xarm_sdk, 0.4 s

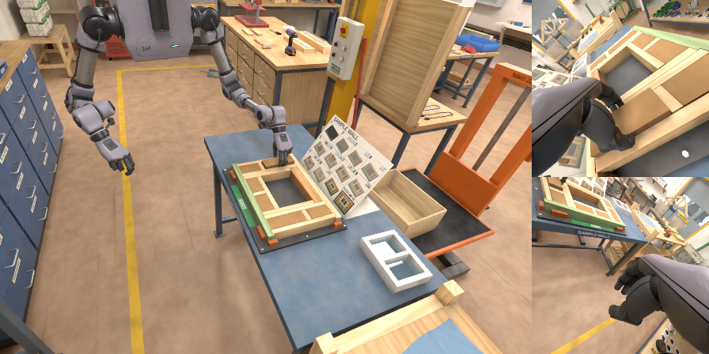R 400 -291 161, 0 0 -100, 87 50 0, 29, tips 15 25 124, 22 69 126, 5 68 125, -11 40 66, -27 38 60. L 511 364 60, 0 -1 -100, -99 17 -1, 50, tips 15 -14 124, 23 -79 125, 5 -79 125, -12 -43 56, -28 -40 50. Base. Camera 1407 -352 894, -62 45 -64, 53 84 8
right.set_servo_cartesian([400.1, -291.1, 161.0, -179.8, -0.1, 120.1])
right.set_gripper_position(252)
right.move_thumb(15.3, 24.9, 124.0)
right.move_index(22.4, 68.6, 125.5)
right.move_middle(5.0, 68.2, 125.0)
right.move_ring(-11.3, 40.2, 65.7)
right.move_little(-27.1, 37.9, 59.7)
left.set_servo_cartesian([510.6, 363.8, 60.3, -179.7, -0.4, -99.8])
left.set_gripper_position(445)
left.move_thumb(15.4, -13.7, 124.3)
left.move_index(23.4, -78.9, 125.4)
left.move_middle(5.0, -79.0, 125.2)
left.move_ring(-11.8, -42.6, 55.6)
left.move_little(-27.8, -40.3, 50.3)
base.move(0.0, 0.0, 0.0)

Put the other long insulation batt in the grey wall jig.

right.set_servo_cartesian([400.3, -291.1, 161.0, -179.8, -0.1, 120.1])
right.set_gripper_position(253)
right.move_index(22.4, 69.3, 125.3)
right.move_middle(5.0, 68.6, 124.8)
right.move_ring(-11.5, 40.1, 65.2)
right.move_little(-27.1, 37.8, 59.4)
left.set_servo_cartesian([511.6, 362.9, 58.9, -179.6, -0.3, -99.7])
left.set_gripper_position(324)
left.move_thumb(14.4, -13.6, 124.3)
left.move_index(23.4, -77.8, 125.4)
left.move_middle(5.0, -78.0, 125.2)
left.move_ring(-11.6, -41.9, 56.2)
left.move_little(-27.6, -40.4, 50.3)
base.move(0.1, 0.0, 0.0)
